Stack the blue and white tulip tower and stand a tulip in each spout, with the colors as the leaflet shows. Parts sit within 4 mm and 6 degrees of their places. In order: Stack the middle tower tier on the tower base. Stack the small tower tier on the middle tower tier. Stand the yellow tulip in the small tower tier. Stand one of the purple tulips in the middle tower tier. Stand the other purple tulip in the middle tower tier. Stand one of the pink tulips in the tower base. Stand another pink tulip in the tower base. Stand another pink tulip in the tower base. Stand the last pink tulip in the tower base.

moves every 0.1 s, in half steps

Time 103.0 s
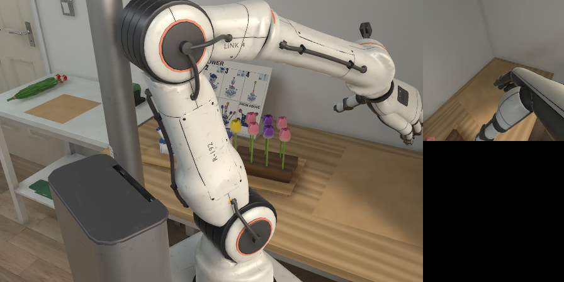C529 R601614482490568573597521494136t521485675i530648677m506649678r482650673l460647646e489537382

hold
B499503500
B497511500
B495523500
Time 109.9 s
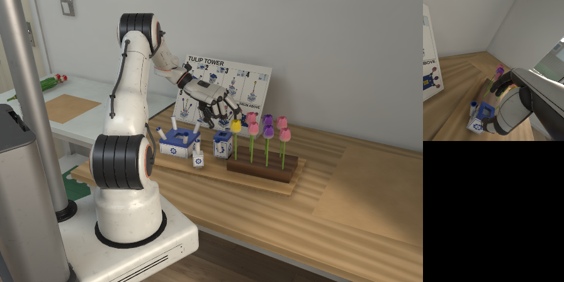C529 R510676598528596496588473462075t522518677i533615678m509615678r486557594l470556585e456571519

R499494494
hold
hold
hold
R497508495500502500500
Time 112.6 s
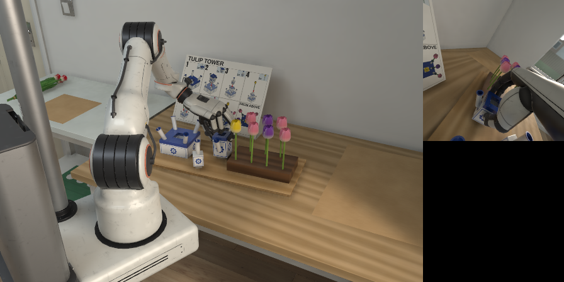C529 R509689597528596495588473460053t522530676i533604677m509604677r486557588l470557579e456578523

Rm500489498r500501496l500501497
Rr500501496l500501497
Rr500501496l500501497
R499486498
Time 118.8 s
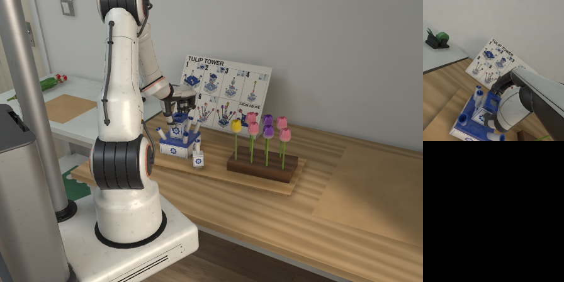C529 R467677612507597523541476588054t522528677i534604678m509604679r485561579l468560572e453548494

Rt500499500
Rt500499500i500502500m500502500
Rt500498500i500503500m500502500
Rm500503500
Rt500498500
Rt500499500r500498503l501498503
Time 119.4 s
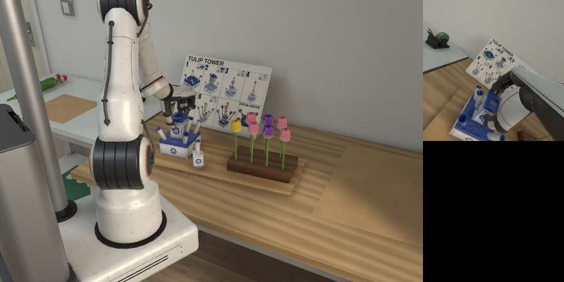C529 R467677612507597523541476588061t521525676i534607678m509608678r485561579l468560572e453548494

Rr500499505l500498504
Rr500497510l501497508
Ri500501500l501499504
Rr500500505l501500502
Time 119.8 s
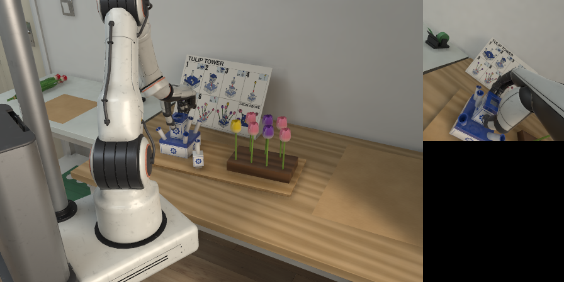C529 R467677612507597523541476588061t521525676i534608678m509608678r486558589l469557579e453548494

R500494496t500497500i500503500m500502499r500500503l501500502
R501476493t500493500i500507500m500507499r500500503l500500502
R500454491t500493500r500499504l500500502
R501438486500506500500m500505500r500499502l500500502
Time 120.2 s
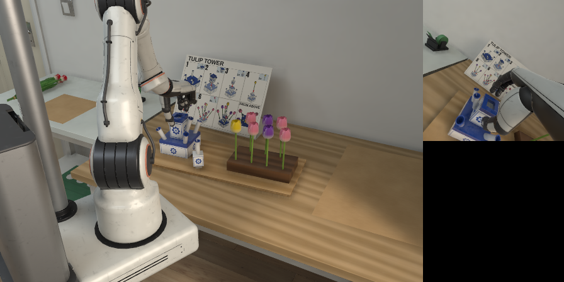C529 R467671611507597523542476588074t521519676i534614678m509614678r486558593l469557581e453545491

R503432480499510503500t500505500i500496500m500497500l501499503
R509444472501520506500t500507500
R519464464502528508500i500495500m500495500l501499502
R522486458500534509500t500503500i500496500m500495500
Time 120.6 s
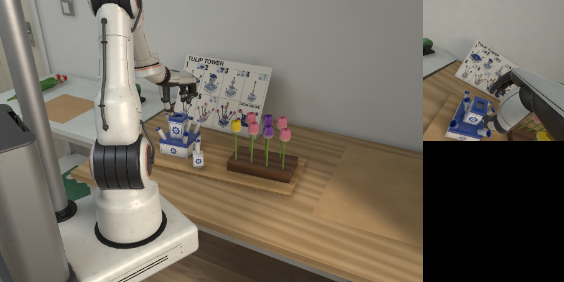C529 R470660605506597524557477579064t521525676i534609678m509610678r486557593l470556584e452540481

R523496459501534511500t500503500i500498500m500498500l501500500
R523504459503536510500t500501500i500498500m500499500
R525506459503536510500t500503500i500498500m500498500
R523510459502534508500t500510498i499494499m500495499r500501496l500500497
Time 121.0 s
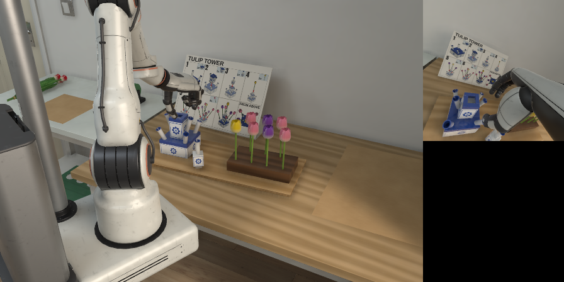C529 R475661597505597526577480560058t522527676i534606678m509607678r486557593l470556584e452539478

R524514461500536509500t500499500i499500500m500499500r500500501l500500501
R525516463501536511500i500502500r500500501l500500501
R525516463503536510500
R524518461502536508500
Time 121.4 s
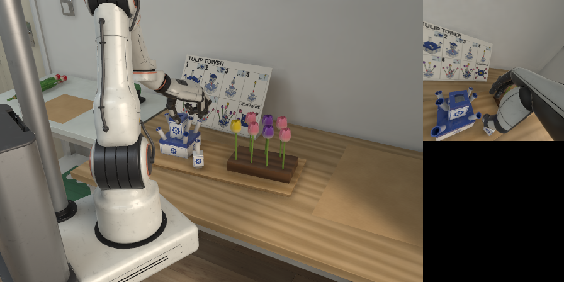C529 R480664589504596527592486537059t521526676i534607678m509607677r486557594l470556584e451539478

R521520463500534509500
R522522465502534508500
R522522469502530508500
R520528470501526506500
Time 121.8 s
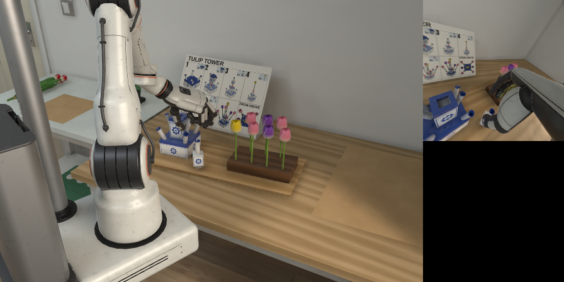C529 R484669582504596528599492514060t521526676i534607678m509607677r486557594l470556584e451540480

R518532471500518504500
R510530481499510503500
R506524490
R503512496
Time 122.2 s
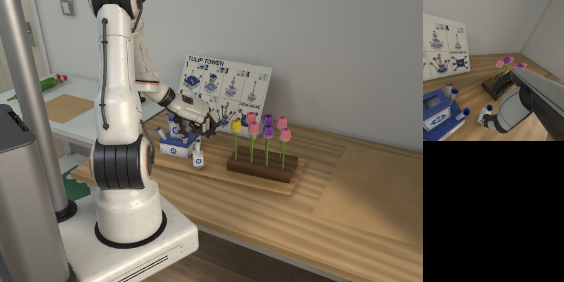C529 R486676579504596528600493507060t521526676i534607678m509607677r486557594l470556584e452541483

hold
hold
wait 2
R497508499
R496520497503500501500
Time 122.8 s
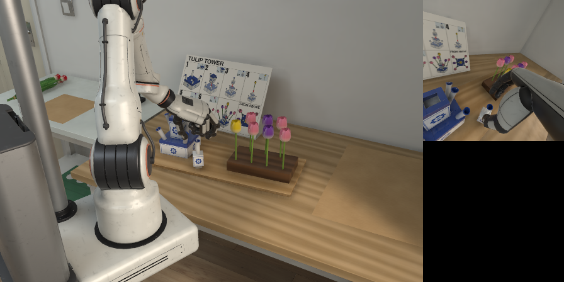C529 R486677579505596527600493507060t521526676i534607678m509607677r486557594l470556584e452542484

R496538497503498501500
R498548497
R499556498
R499556498
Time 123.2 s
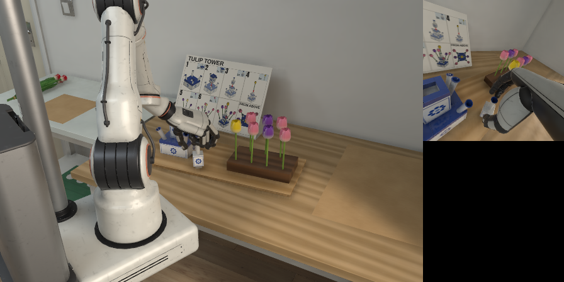C529 R486688579504596528599494508060t521526676i534607678m509607677r486557594l470556584e452546491

R501546497
R501536497
R501526497
R501518497
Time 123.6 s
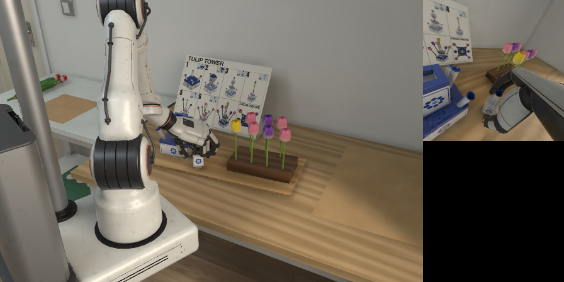C529 R486696579504596528599494508060t521526676i534607678m509607677r486557594l470556584e451550498

R499508498
hold
hold
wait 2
Rt500506500i500495500m500495500
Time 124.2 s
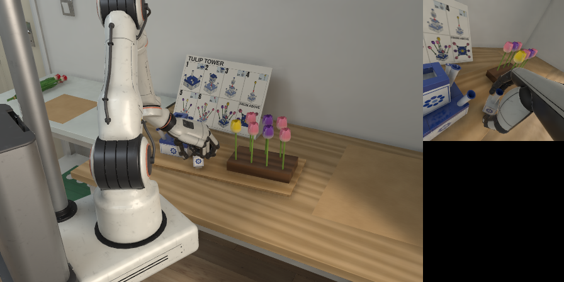C529 R485697579504596528599494508059t521526676i534607678m509607678r486557594l470556584e451551499

Rt500511500i500489500m500489500
Rt500512500i500489500m500489500
Rt500510500i500489500m500489500
Rt500501500i500499500m500499500
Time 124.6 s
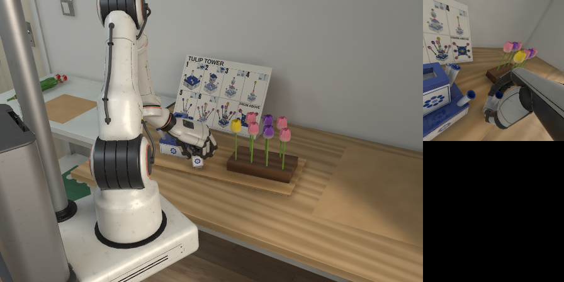C529 R485697579504596528599494508035t522538677i534595678m509594678r486557594l470556584e451551499

Rt500503499i500500499m500499499r500500497l501500498
Rt501509497i499499499m500498498r500500496l501501496
Rt501510497i499496499m500496498r500500496
Rt501510498i499494499m500494498r500500496l501501496
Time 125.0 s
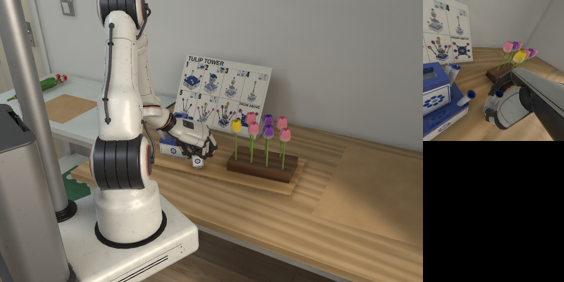C529 R485697579504596528599494508034t522540675i533596677m509595677r486557590l470556581e451551499

Rt500509498r500500496l501501497
Rr500501496l501501497
Rt500510498i500494499m499494499r500501496l500501497
Rr500501496l500501497
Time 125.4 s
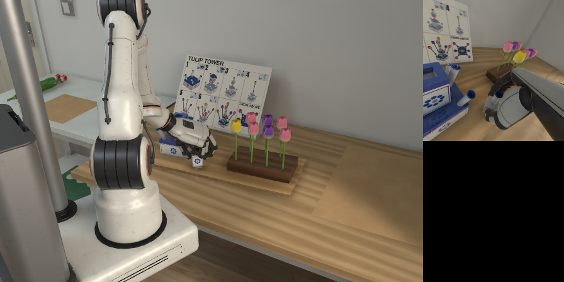C529 R485697579504596528599494508033t521540676i533594677m509594677r486558585l470558576e451551499

R501488497
R501470497t501511498m500494498r500501496l500501497
R502450499
R500434500500504500500
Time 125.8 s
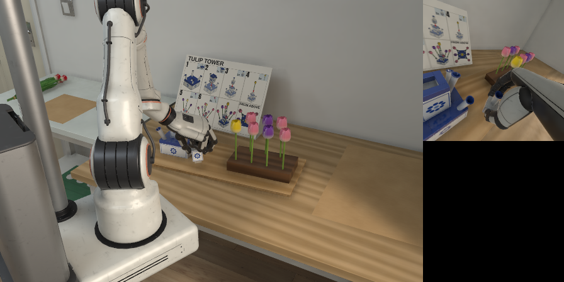C529 R486690579504596529600493507033t521539676i534594678m509594678r486559581l469559573e451548495

R496422505500510500500r499502499l500500499
R487408514500518500500
R482404526500524500500
R477402536498528501500
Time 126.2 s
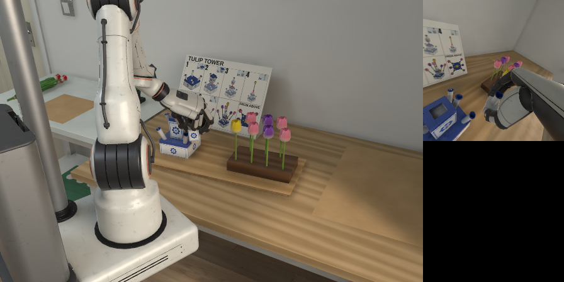C529 R483670583509596528599493492033t521539676i534594678m509594678r486560580l469559573e450543486

R470414544498528501500
R463424557498528501500
R458436565500528500500
R458452567500526500500
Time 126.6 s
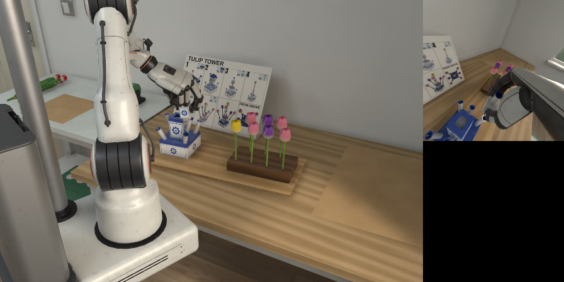C529 R476654596514596525596493471033t521539676i534594678m509594678r486560580l469559573e446546492

R459472566500522500500
R464490562500518500500
R467506555501514502500
R473518545503508501500
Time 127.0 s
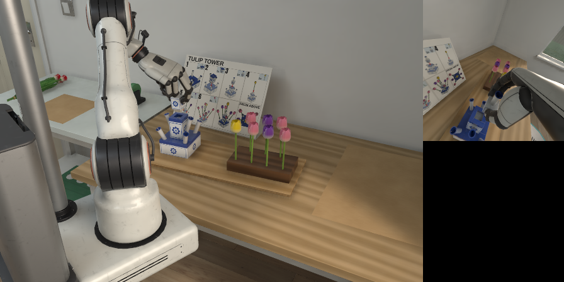C529 R468653609517596522591493459033t521539676i534594678m509594678r486560580l469559573e442557506

R482526529
R491526512503500501500
R498518501
hold
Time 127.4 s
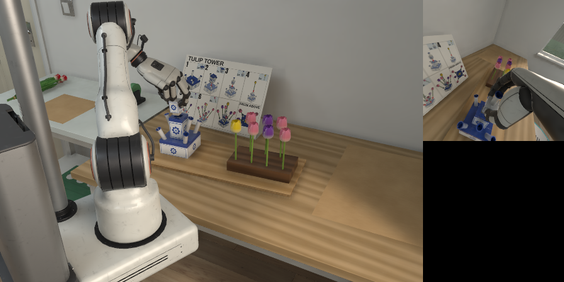C529 R467658612518596523591493458033t521539676i534594678m509594678r486560580l469559573e440562511

hold
R499496498500500500500
hold
hold
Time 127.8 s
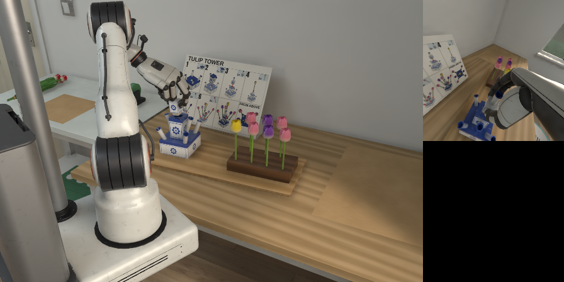C529 R466658612518596523591493458033t521539676i534594678m509594678r486560580l469559573e440563511

hold
R503498498501500502500
R508498502501498506500
R511500503501498511500
R511502503503500510500
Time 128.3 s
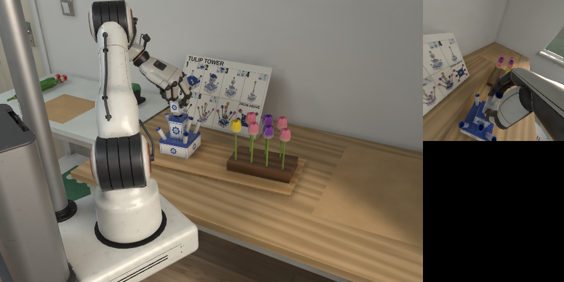C529 R467659612513596523591497459033t521539676i534594678m509594678r486560580l469559573e442562510

R507504501501500506500
R502506499
R501508497
R501508497
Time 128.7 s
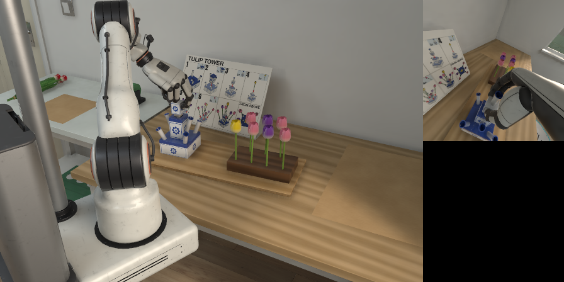C529 R468661613511597524591500459033t521539676i534594678m509594678r486560580l469559573e443562511

R501508497
R501510497
R501510497
R501508497
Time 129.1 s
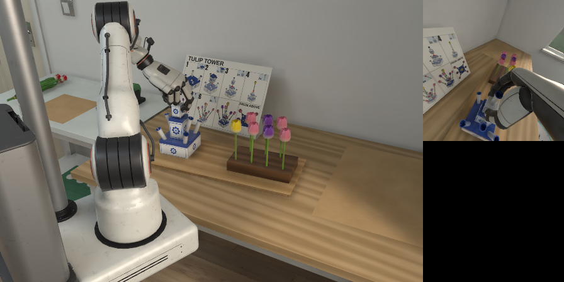C529 R468663613511597524591500459033t521539676i534594678m509594678r486560580l469559573e443563512

R500508496
hold
R501496497
hold
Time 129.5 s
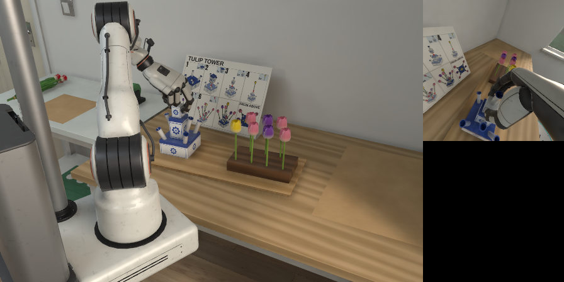C529 R468664613511597524591500459033t522539676i534594678m509594678r486560580l469559573e443563512

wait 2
R499498498
hold
Rt501508498i499496499m500496498r500501499
Rt500502500i500499500m500499500r500500499
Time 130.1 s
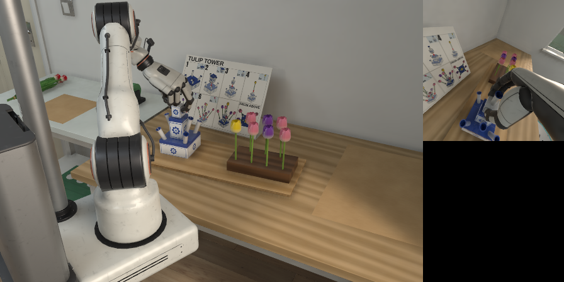C529 R468664613511597524591500459033t522539676i534594678m509594677r486561580l469559572e443563512

Rt500499500i500501500m500501500r500499500
Rt500499500i500501500m500501500r500499500
Rt500498500i500502500m500502500
Rt500498500i500503500m500502500r500501500
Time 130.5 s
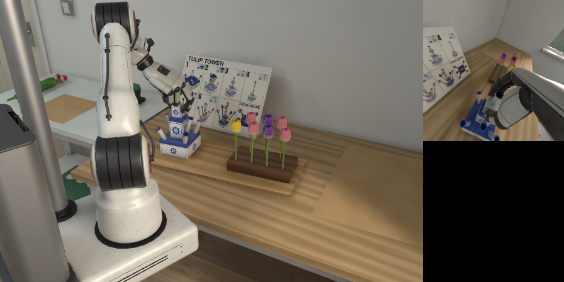C529 R468664613511597524591500459037t521537676i534596678m509596678r486560580l469559572e443563512

Rt500497500m500503500
Rr500499502l500499502
Rt500498500i500501500r500496505l501496504
Rr500498508l501497507
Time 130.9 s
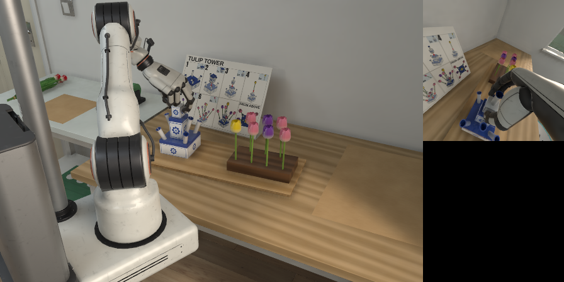C529 R468664613511597524591500459043t521535676i534598678m509599678r486558582l469557574e443563512

Rt500499500r500499506l501499504
Rr500500504l501500503
Rr500500503l501500502
Rr500500503
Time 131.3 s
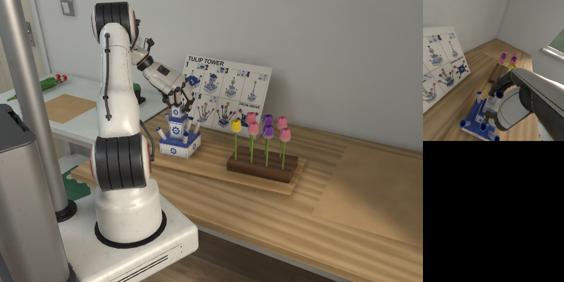C529 R468664613511597524591500459043t521534676i534599678m509599678r486557589l470556580e443563512

Rr500500503l500500502
R500494496t500496500i500504500m500504500r500500503l500500503
R501474493t500492500i500508500m500508500r500500503
R499450489t500497500i500503500m500503500l501500503
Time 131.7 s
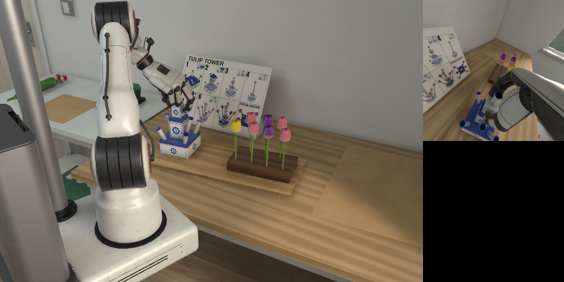C529 R468662613511597524591500459051t521530676i534603678m509603678r486557593l469556583e443562511

R497424486500496500500
R499410482499492498500i500498500
R506406474495482496500
R511416466491472491500
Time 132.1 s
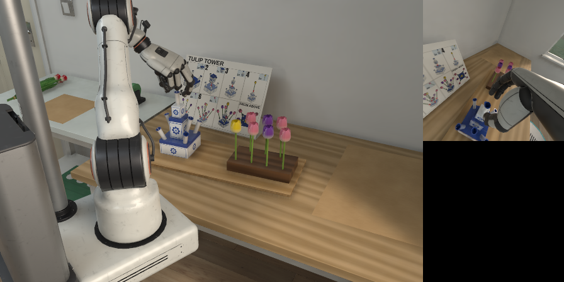C529 R468646610510596524593499464051t521530676i534603678m509603678r486557594l470555585e444553502

R519430460490468490500
R526446456491468489500
R535462453491468489500
R542474449491468489500
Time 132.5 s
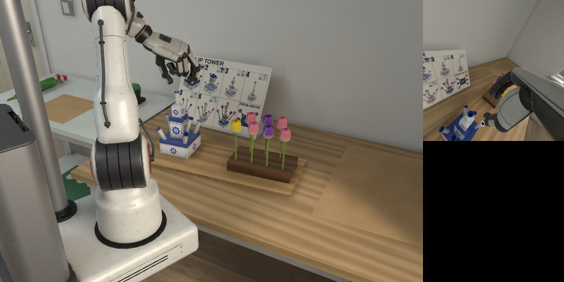C529 R474632600512597519599489491051t521530676i534603678m509603678r486557594l470556585e447543487

R547488449491466489500
R552496450490466490500
R554506454490468490500
R554512458492468491500
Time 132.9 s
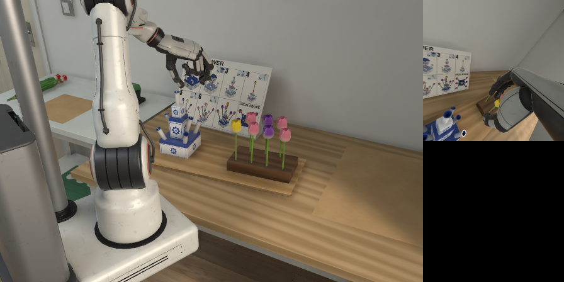C529 R485631589515598516597482518051t521530676i534603678m509603678r486557594l470556585e451537472

R557518459491468489500
R557520463491468489500
R558526468491466489500
R559528469494468490500
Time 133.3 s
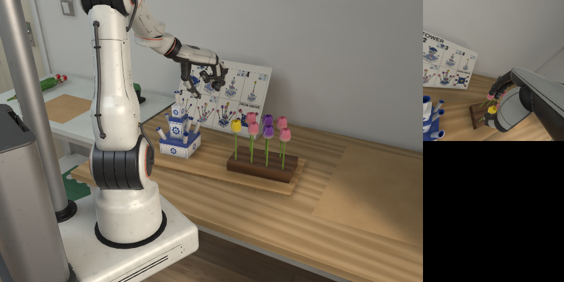C529 R497636582519597513587477544051t521530676i534603678m509603678r486557594l470556585e453534461

R560532471494468490500
R559534478492468491500
R563540481492470491500
R564544483495474491500
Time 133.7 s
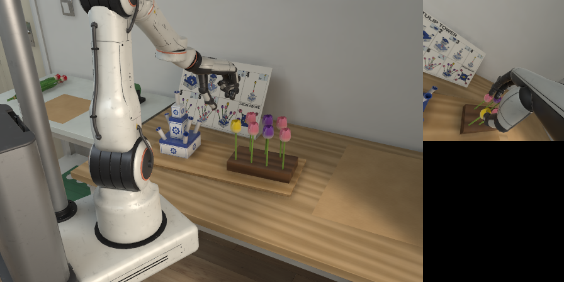C529 R511644577522597511572476565051t521530676i534603678m509603678r486557594l470556585e455534459

R555542488499484494500
R542538493500492496500
R524530498
R509522500502500499500
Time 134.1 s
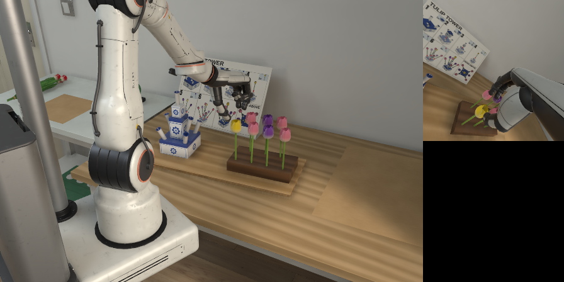C529 R520653575524596512565475572051t521530676i534603678m509603678r486557594l470556585e459535463

R502508499
hold
hold
hold
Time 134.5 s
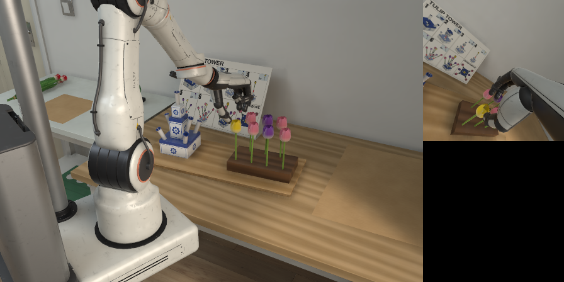C529 R520654575524596512565475572051t521530676i534603678m509603678r486557594l470556585e459535464

hold
R498514497
R496528497499500498500
R496536497
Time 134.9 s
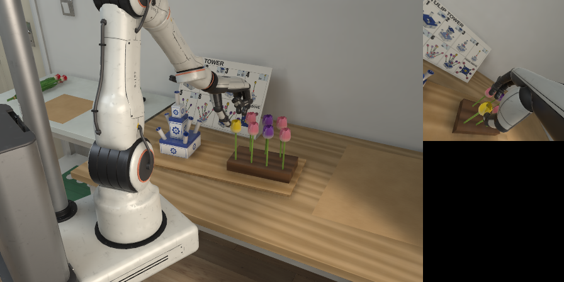C529 R520658575525596512565475572051t521530676i534603678m509603678r486557594l470556585e460536466

R499534498
R501532497
R501524497t500502500i500498500m500497500
R500516496502500499500t500507500i500492500m500492500
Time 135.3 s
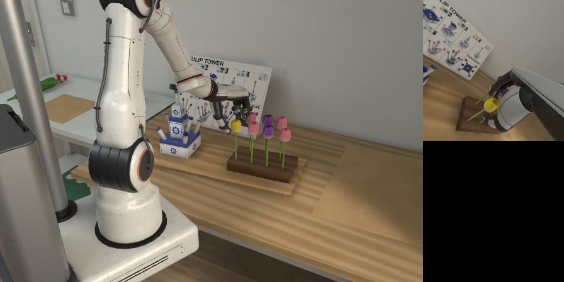C529 R519665575525596512565474572049t521531676i534602678m509601678r486557594l470556585e461537471

R501508497t500511500i500489500m500488500
Rt500511500i500489500m500488500
Rt500510500i500490500m500495500
Rt500499500i500496500
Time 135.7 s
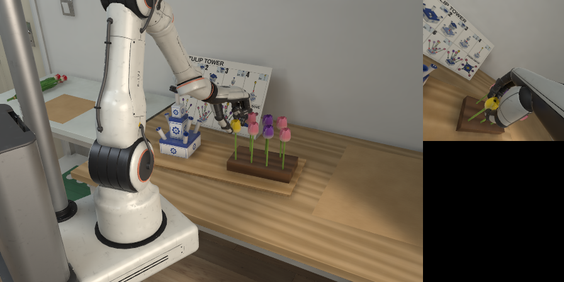C529 R519666575525596512565474572027t521541677i534589678m509591679r486557594l470556585e462538472

Rt500499500i500501500m500498499
Rt501505498i499499499m500495498r500500498l500500499
Rt501512497i499496499m500494498r500500496l500500496
R500496496t501510498i499496499r500500496l501500496
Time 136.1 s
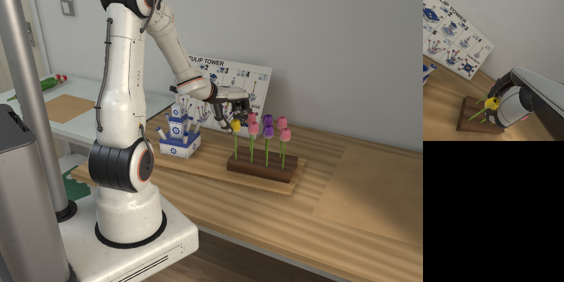C529 R519666575525596512565474572026t522542676i533589678m509590678r486557591l470556582e462538472

R500478496r500500496l501501496
R499456498t500509498m499494498r500500496l501501496
R499436498t500510498i500496499r500500496
R495426498r500501496l500501497
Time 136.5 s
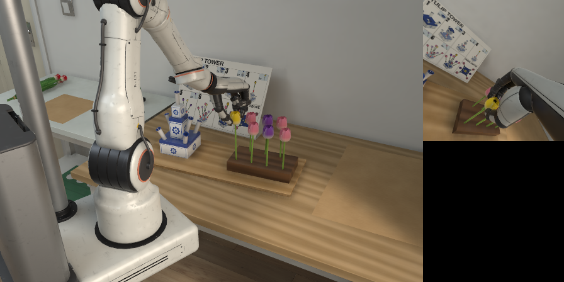C529 R519656575525596512565474572026t522542676i534588678m508590678r486557586l470557578e460536466

R482416508503502496500t500511497m500494498r499501496l500501497
R469412518506502490500t500513497i499495499m500493498r499501496l500501497
R455412525508502486500r499501496l500501497
R449416531509504483500i499494499m500492498
